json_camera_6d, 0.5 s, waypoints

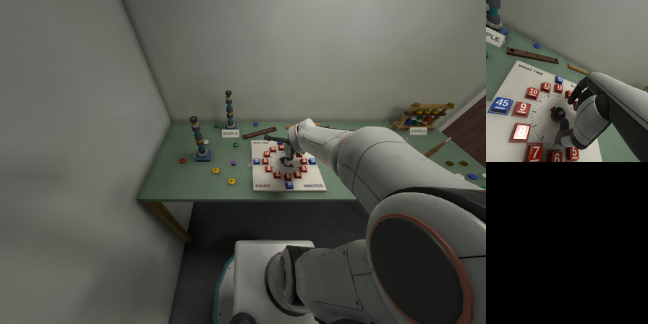R 213 -22 769, 1 62 79, 34 -74 58, 25, tips 24 34 155, 24 99 156, 9 62 105, -14 57 94, -30 55 85. Base. Head 0 50. Camera 1410, 0 -64 -77
{"arm": {"position": [0.213, -0.022, 0.769], "rotation": [-0.939, -0.262, 0.221, 0.343, -0.741, 0.577], "gripper": 0.025, "thumb": [0.024, 0.034, 0.155], "index": [0.024, 0.099, 0.156], "middle": [0.009, 0.062, 0.105], "ring": [-0.014, 0.057, 0.094], "little": [-0.030, 0.055, 0.085]}, "base": [0.000, 0.000, 0.000], "head": [-0.001, 0.873]}

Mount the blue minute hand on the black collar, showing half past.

{"arm": {"position": [0.319, -0.027, 0.733], "rotation": [-0.939, -0.263, 0.220, 0.343, -0.740, 0.579], "gripper": 0.025, "thumb": [0.023, 0.034, 0.155], "index": [0.024, 0.098, 0.156], "middle": [0.009, 0.062, 0.105], "ring": [-0.014, 0.058, 0.094], "little": [-0.030, 0.055, 0.084]}, "base": [0.000, 0.000, 0.000], "head": [0.002, 0.874]}
